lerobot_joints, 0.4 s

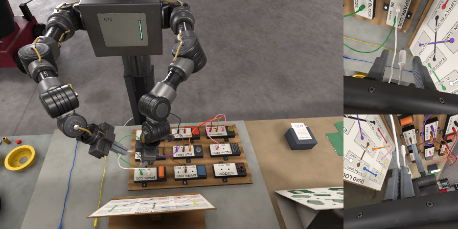R joints 96 4 -96 45 -59 32 56, 690 22 350, 5 61 -79, -100 7 0, 3. L joints 99 6 -119 53 -54 33 63, 682 81 266, 3 -32 -95, 99 10 0, 44. Torso joints 905. Base. Camera 1059 180 1032, -61 3 -79, 5 100 0
{"right_j1.pos": 95.7, "right_j2.pos": 3.7, "right_j3.pos": -95.5, "right_j4.pos": 44.8, "right_j5.pos": -59.3, "right_j6.pos": 32.4, "right_j7.pos": 56.1, "right_grip.pos": 2, "left_j1.pos": 98.8, "left_j2.pos": 6.0, "left_j3.pos": -119.0, "left_j4.pos": 52.9, "left_j5.pos": -54.1, "left_j6.pos": 33.5, "left_j7.pos": 63.0, "left_grip.pos": 40, "t1.pos": 904.7, "forward.pos": 0.0, "left.pos": 0.0, "turn_left.pos": 0.0}

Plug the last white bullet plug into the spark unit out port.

{"right_j1.pos": 95.7, "right_j2.pos": 3.7, "right_j3.pos": -95.5, "right_j4.pos": 44.8, "right_j5.pos": -59.3, "right_j6.pos": 32.4, "right_j7.pos": 56.1, "right_grip.pos": 0, "left_j1.pos": 98.8, "left_j2.pos": 6.0, "left_j3.pos": -119.1, "left_j4.pos": 52.7, "left_j5.pos": -54.1, "left_j6.pos": 33.6, "left_j7.pos": 62.9, "left_grip.pos": 3, "t1.pos": 904.7, "forward.pos": 0.1, "left.pos": 0.0, "turn_left.pos": 0.0}
